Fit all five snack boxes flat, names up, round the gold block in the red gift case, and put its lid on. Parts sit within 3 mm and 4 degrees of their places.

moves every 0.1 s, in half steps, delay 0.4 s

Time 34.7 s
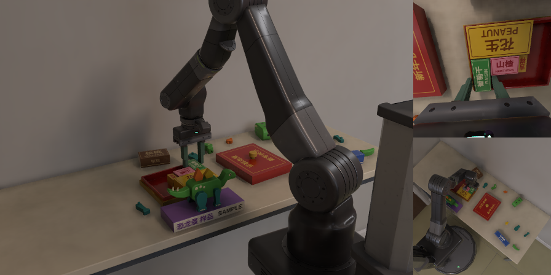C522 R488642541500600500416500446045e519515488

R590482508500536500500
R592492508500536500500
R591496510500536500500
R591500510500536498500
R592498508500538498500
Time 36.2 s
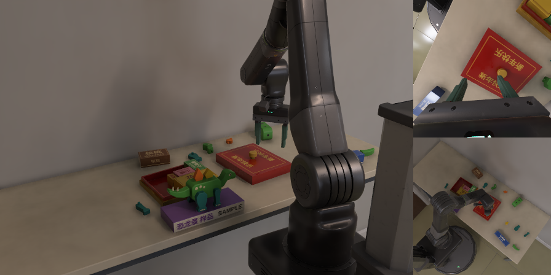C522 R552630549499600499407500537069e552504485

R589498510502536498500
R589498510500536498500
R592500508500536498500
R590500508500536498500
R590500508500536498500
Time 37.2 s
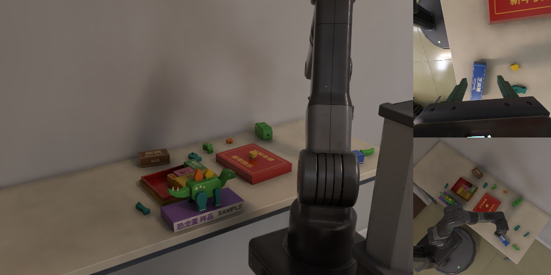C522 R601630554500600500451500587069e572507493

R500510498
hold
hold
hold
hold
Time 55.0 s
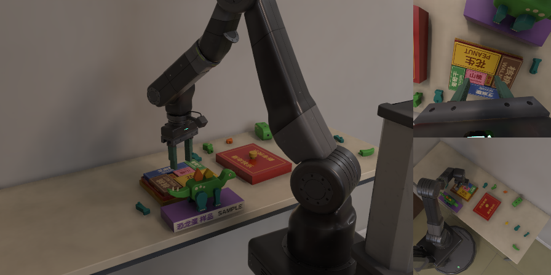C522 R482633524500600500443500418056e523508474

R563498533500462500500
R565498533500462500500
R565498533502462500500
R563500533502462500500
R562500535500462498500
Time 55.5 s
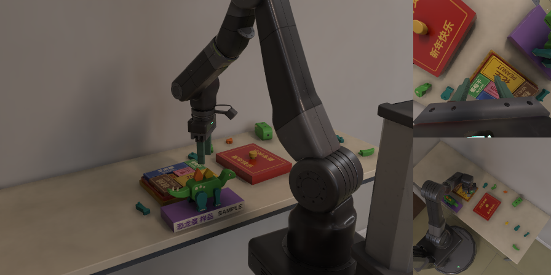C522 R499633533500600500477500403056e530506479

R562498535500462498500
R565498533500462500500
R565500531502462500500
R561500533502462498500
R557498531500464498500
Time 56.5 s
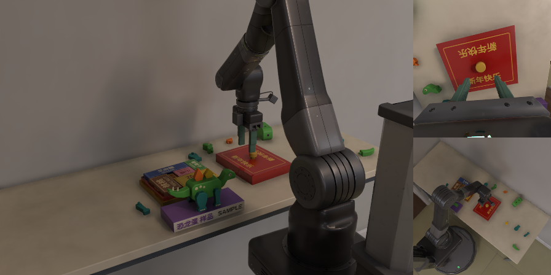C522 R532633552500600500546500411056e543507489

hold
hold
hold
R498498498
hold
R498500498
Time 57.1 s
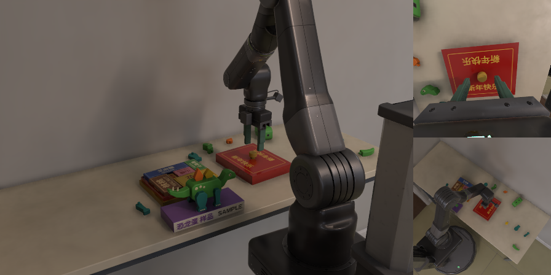C522 R537634554500600500554500416056e545508491

hold
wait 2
R500516496
R498534496
R498540498
R500534498
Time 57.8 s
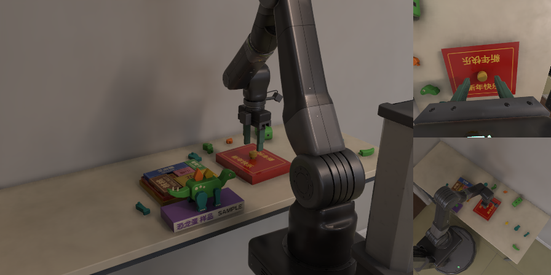C522 R536634554500600500554500416056e545508491

R500518498
R500504498
hold
R500498498500500500461
hold
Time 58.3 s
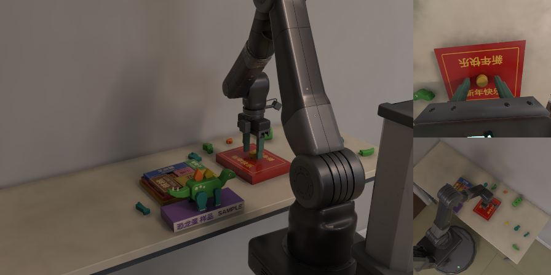C522 R536641554500600500554500416056e542511496

hold
hold
hold
hold
R502496498
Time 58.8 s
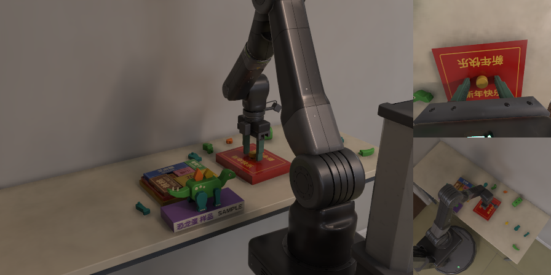C522 R536642554500600500554500416054e542511496

R502476498
R500456498500502500490
R498452498500516500500
R494460495500530500500
R489468493500536500500
R485472490500538500500
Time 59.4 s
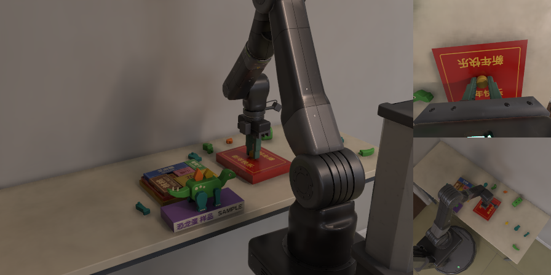C522 R536641554500600500554500416025e543510495

R481476488500538500500
R477478485500538500500
R474482485500536500500
R474486485500536500500
R474488485500538500500
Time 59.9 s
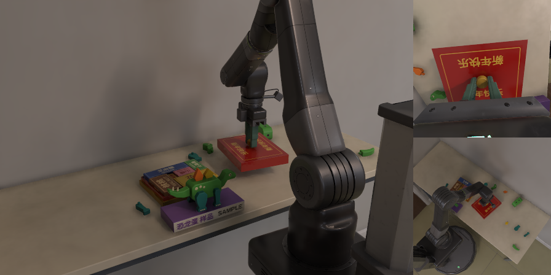C522 R534631553500600500531500405025e545506488

R474490485500538500500
R472490485500538502500
R472492483500538502500
R472494483500538500500
R472494483500538500500
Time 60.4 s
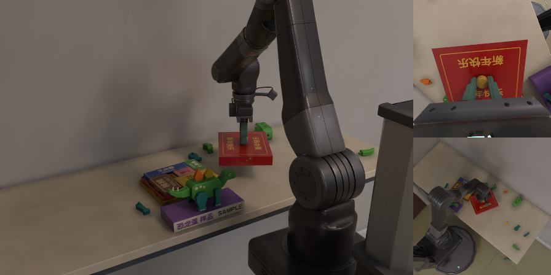C522 R527627550500600500495500400025e543505483

R472494485500536500500
R472496485500536500500
R472498485500538502500
R472498483500538502500
R474496483500538500500
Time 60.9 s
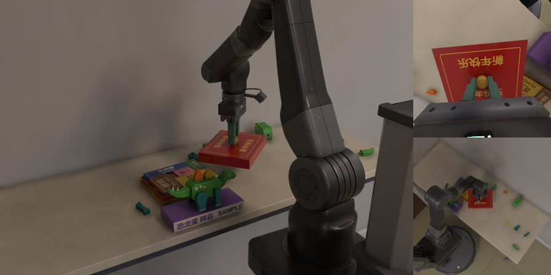C522 R519625546500600500460500408025e541504480

R472496483500538500500
R468498482500536500500
R462498480500532502500
R439498469500520502500
R416498456
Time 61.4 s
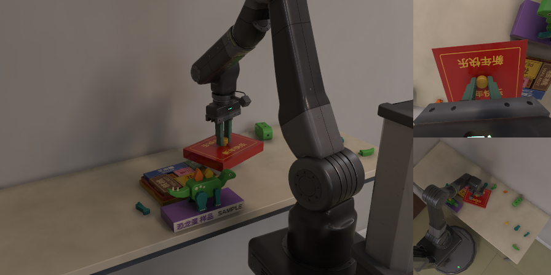C522 R511625542500600500431500428025e538504478

R407498451
R409500452
R422508459
R439516467
R466524480
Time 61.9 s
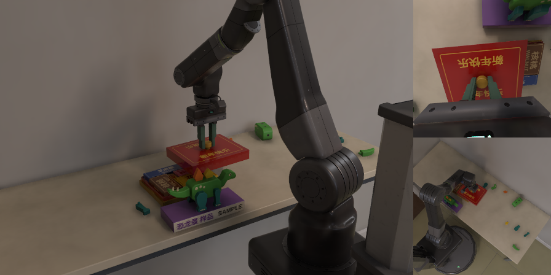C522 R497625535500600500416500446025e533504475

R487526492
R498518498
hold
hold
hold
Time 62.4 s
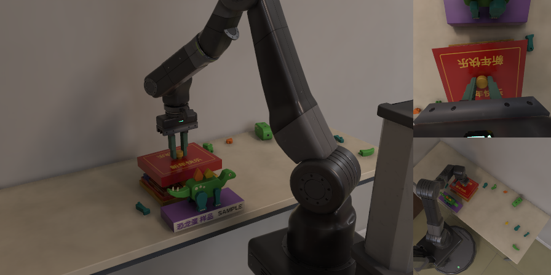C522 R478628525500600500416500445025e523507473

hold
hold
R504498500
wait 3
R507500493
R512506487
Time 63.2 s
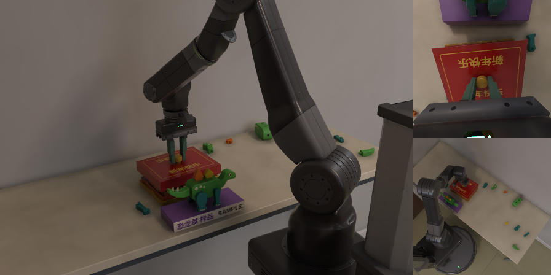C522 R478631525500600500416500445025e522508474

R509512489
R505516494
R502520498
R502522498
R502518498
R502514498
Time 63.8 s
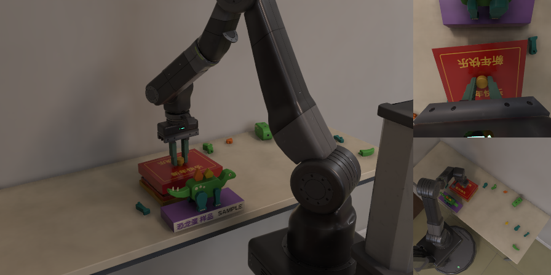C522 R479633523499600500416500445025e522508474

hold
R502502498
hold
hold
R502502500500500500521
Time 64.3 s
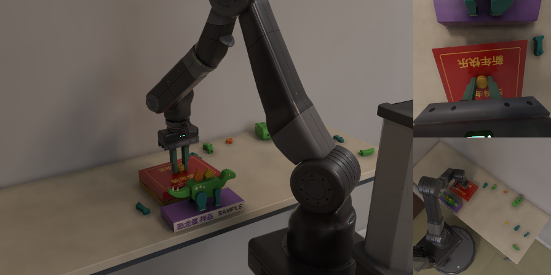C522 R479638523500600500416500445025e519510476

hold
hold
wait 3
R502488498
R502468498
R502446496500500500540
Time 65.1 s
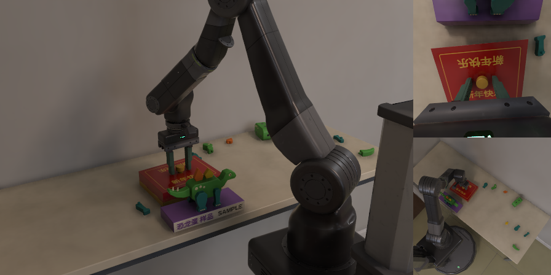C522 R479639523500600500416500445046e518510476

R505426494500500500540
R511420491500500500540
R518426486500500500540
R520440480498500500525
R518454480
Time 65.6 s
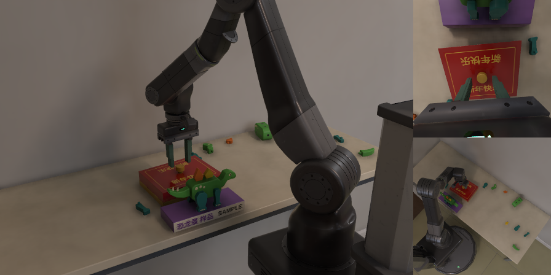C522 R479631523500600500416500445046e522508473

R513472487
R507488495
hold
hold
hold
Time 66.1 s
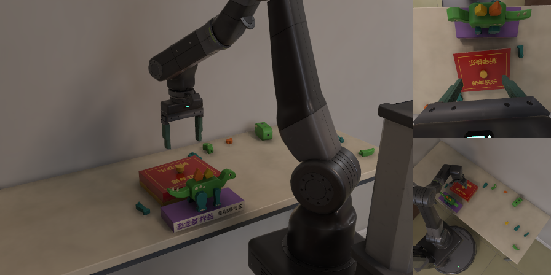C522 R483614519500600500416499445090e534501465

hold
hold
hold
hold
hold
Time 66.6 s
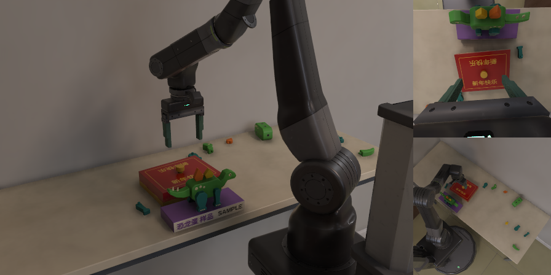C522 R483614519500600499416500445090e535501464

hold
hold
hold
hold
hold
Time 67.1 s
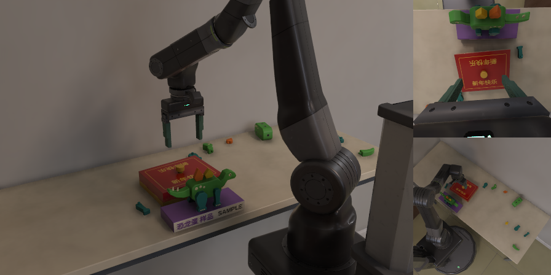C522 R483614519500600499416500445090e535501464

done
